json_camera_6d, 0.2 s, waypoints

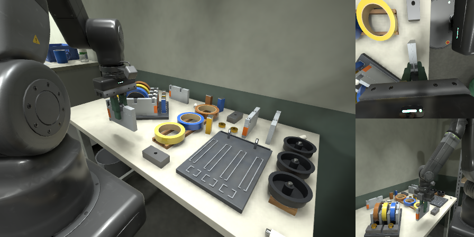R -181 -14 527, -1 88 47, -60 37 -71, 14. Base. Camera 331, 1 -89 -46
{"arm": {"position": [-0.181, -0.014, 0.527], "rotation": [0.797, 0.287, -0.532, -0.604, 0.368, -0.707], "gripper": 0.014}, "base": [0.000, 0.000, 0.000]}

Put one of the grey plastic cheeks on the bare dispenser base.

{"arm": {"position": [-0.150, -0.034, 0.501], "rotation": [0.869, 0.237, -0.435, -0.495, 0.395, -0.774], "gripper": 0.000}, "base": [0.000, 0.000, 0.000]}
